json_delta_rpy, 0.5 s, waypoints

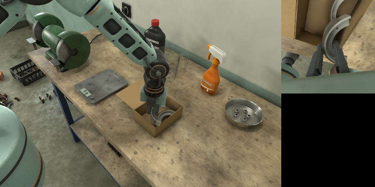R 217 -566 83, -1 0 -100, -20 -98 0, 20. Camera -323 -549 704, 73 4 -69, 5 -100 -1

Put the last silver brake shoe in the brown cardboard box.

{"arm": {"position": {"x": 31.3, "y": 20.6, "z": -0.1}, "rotation": {"roll": 0.1, "pitch": -0.5, "yaw": 8.8}, "grip": 0.00}}
